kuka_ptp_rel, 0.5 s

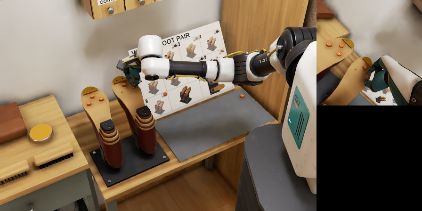R joints 6 44 99 12 -85 60, 437 -532 999, 0 0 -100, 57 -83 0, 5, tips 15 32 124, 16 59 125, 6 44 67, -10 42 59, -21 40 54. Torso joints 459. Base. Camera 368 581 1912, -1 -73 -68, -100 6 -4

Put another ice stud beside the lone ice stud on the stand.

PTP_REL {A1 -0.37, A2 -0.32, A3 -0.47, A4 -0.36, A5 0.77, A6 0.04}
GRIP(0.0)
